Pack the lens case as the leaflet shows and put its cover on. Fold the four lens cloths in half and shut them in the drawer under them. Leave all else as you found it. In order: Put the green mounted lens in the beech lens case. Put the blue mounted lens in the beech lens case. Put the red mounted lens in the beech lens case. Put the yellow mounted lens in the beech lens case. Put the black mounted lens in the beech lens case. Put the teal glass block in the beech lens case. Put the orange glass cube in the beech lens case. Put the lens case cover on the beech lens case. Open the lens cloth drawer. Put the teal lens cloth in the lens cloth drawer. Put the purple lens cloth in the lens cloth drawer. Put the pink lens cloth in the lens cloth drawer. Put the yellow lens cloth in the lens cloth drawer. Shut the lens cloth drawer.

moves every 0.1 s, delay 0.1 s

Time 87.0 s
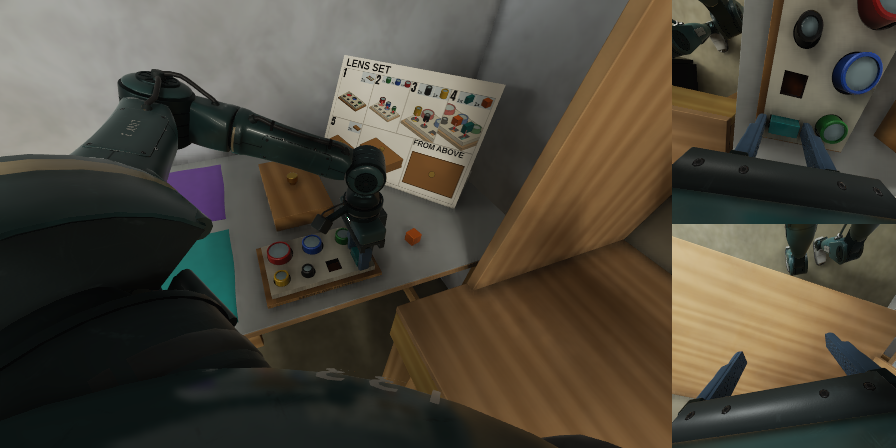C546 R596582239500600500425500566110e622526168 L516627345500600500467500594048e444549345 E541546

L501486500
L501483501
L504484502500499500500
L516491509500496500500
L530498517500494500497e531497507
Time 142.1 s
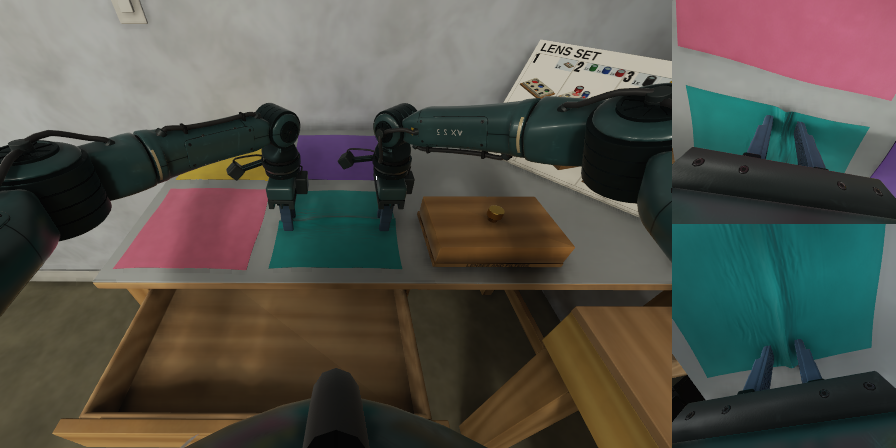C543 R529612367500600501500499600031e574536310 L478612367500600501500499600030e431549309 E500543

R500502499499500500494 L500502500499500500494
hold
hold
hold
R500502500500500500493 L500502500500500500493
hold
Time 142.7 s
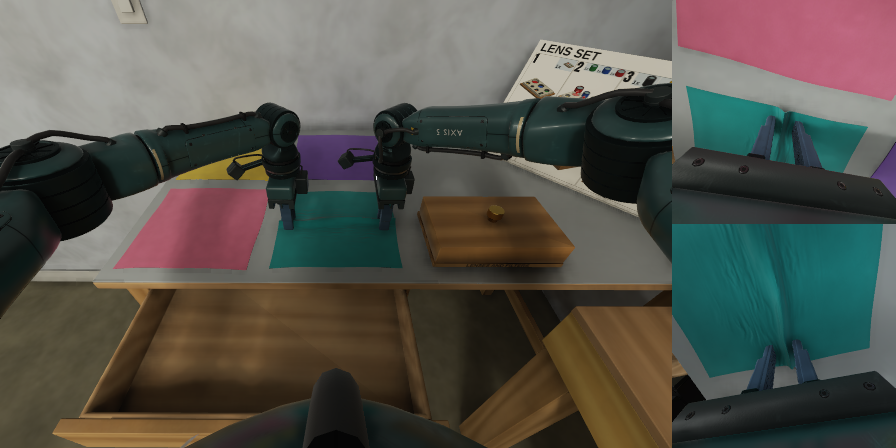C543 R529612367500600500500500600025e574536310 L478612367500600500500500600025e431549309 E500543

hold
hold
R500502499499500500493 L500502499499500500494
hold
hold
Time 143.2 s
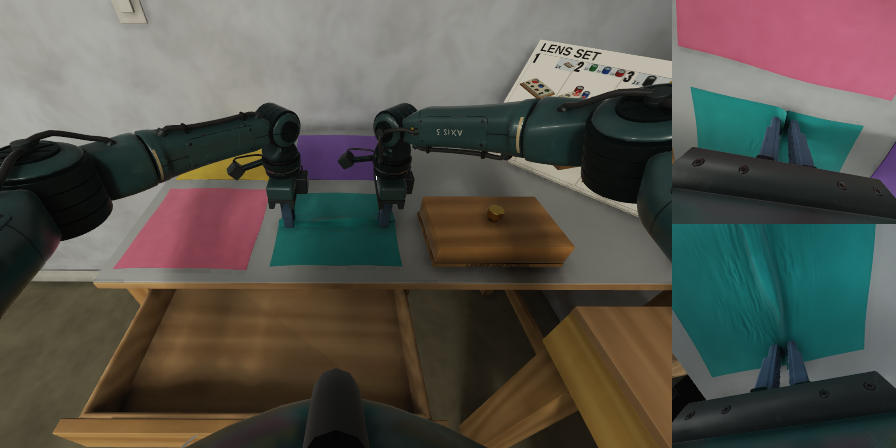C543 R529612367500600500500500600012e574536310 L478612367500600500500500600012e431549309 E500543

hold
R500502500500500500496 L500502500500500500495
hold
hold
hold
R500502499499500500495 L499502500500500500495
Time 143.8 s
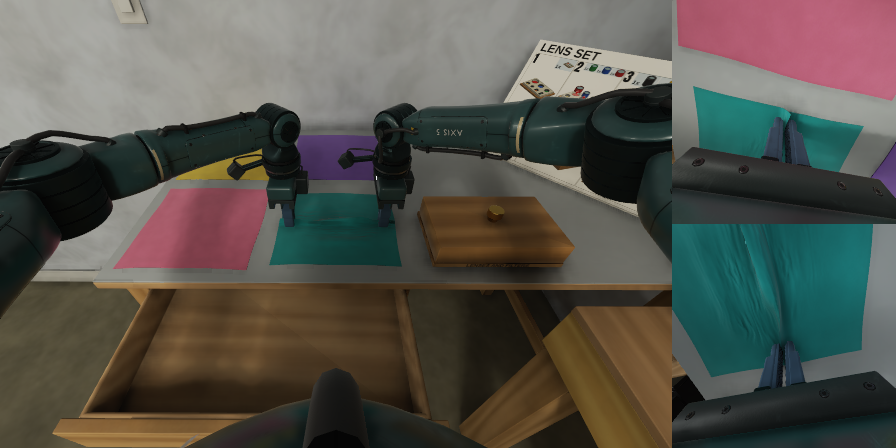C543 R529612367500600500500500600006e574536310 L479612367500600500500500600006e431549309 E500543

hold
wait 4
R500499499 L499499501
R500496499 L499496501
R500493500 L500493500
R500492500 L500493500
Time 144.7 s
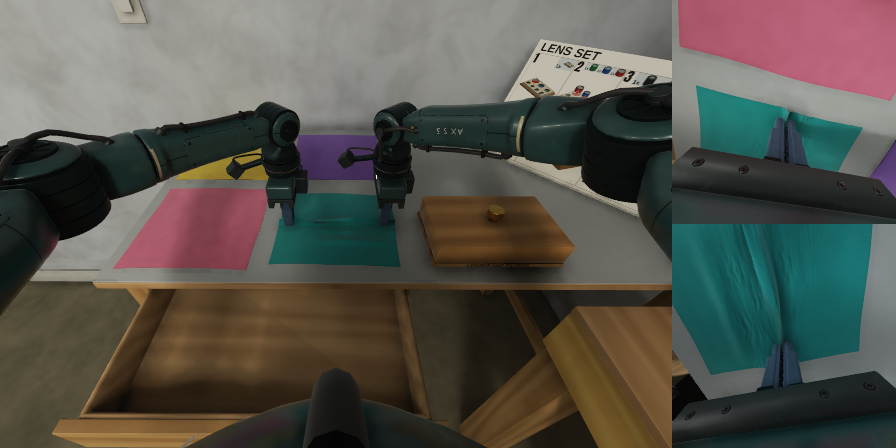C544 R529611367500600500500500600002e574536310 L478611367500600500500500600002e431548309 E500543

R500492500 L500493500
R500492500 L500492500
R500487500 L500488500e499490500
R500482501 L500483500
R501480500 L500480500
